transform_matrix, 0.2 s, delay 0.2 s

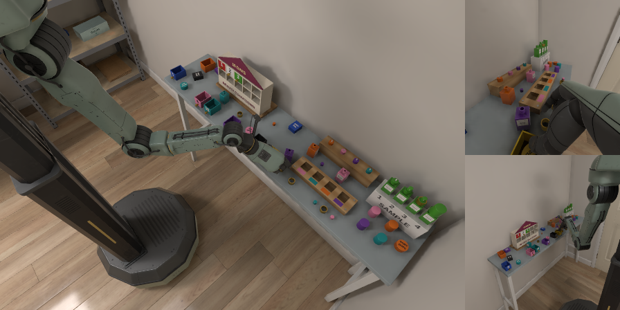R 590 -404 48, 53 5 -85, 10 -100 0, 38, tips 19 17 149, 20 95 150, 8 53 89, -13 48 80. Base. Camera 72 -767 1008, 34 44 -83, 77 -63 -2
matrix: 0.843 0.096 0.529 0.590 0.080 -0.995 0.055 -0.404 0.532 -0.004 -0.847 0.048; gripper: 0.038; thumb: 0.019 0.017 0.149; index: 0.020 0.095 0.150; middle: 0.008 0.053 0.089; ring: -0.013 0.048 0.080
base: 0.000 0.000 0.000

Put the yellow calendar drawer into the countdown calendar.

matrix: 0.843 0.097 0.530 0.574 0.080 -0.995 0.054 -0.376 0.532 -0.003 -0.847 0.073; thumb: 0.020 0.017 0.149; ring: -0.013 0.049 0.079
